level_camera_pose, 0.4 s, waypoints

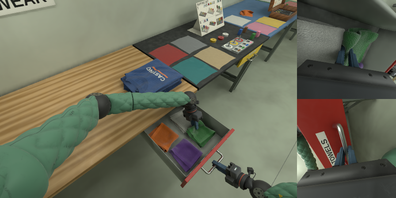R 349 807 253, -57 47 68, 30 88 -36, 12. L 293 808 479, 31 87 -37, 56 -49 -67, 13. Base. Head 0 48. Camera 1493, 0 75 66, 100 0 0
R587702313443547568530588464012 L573702370531587463556451433013 B500500500 E500500

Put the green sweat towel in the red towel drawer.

R587702313444548568530588463000 L575703368532587463556451433008
